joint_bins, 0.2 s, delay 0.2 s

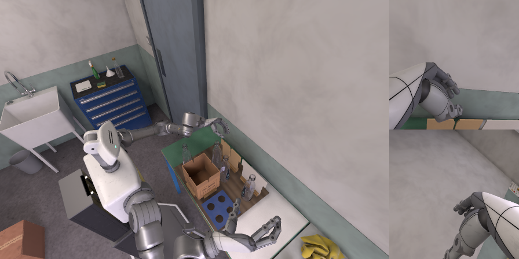R joints -28 60 91 139 -119 63 -72, 341 -521 579, 98 21 1, 20 -94 27, 104, tips 9 -10 133, 25 112 135, 7 113 135, -11 113 131. L joints 58 20 -43 116 23 -81 99, 645 -109 346, 18 -71 -68, -98 -12 -13, 23, tips 15 -31 134, 25 -70 136, 6 -70 135, -11 -71 131. Torso joints 742. Base. Camera 126 -576 1135, 38 57 -73, 78 -62 -8

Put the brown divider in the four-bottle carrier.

128 128 128 128 128 128 128 255 128 128 128 128 128 128 128 128 128 128 128 128 136 123 119 111 138 131 117 55 128 128 128 128 128 128 128 128 128 128 128 128 128 128 128 128
